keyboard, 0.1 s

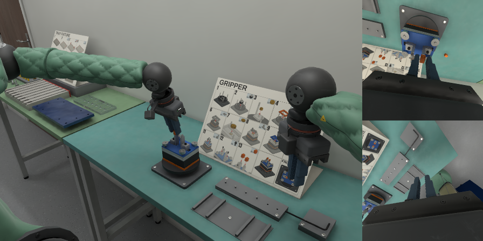R 235 423 516, 0 100 0, 25 0 -97, 14. L -45 474 851, 19 96 20, -72 0 69, 18. Camera 1487, -2 46 89, 100 5 0

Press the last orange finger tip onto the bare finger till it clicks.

L> r2 z8
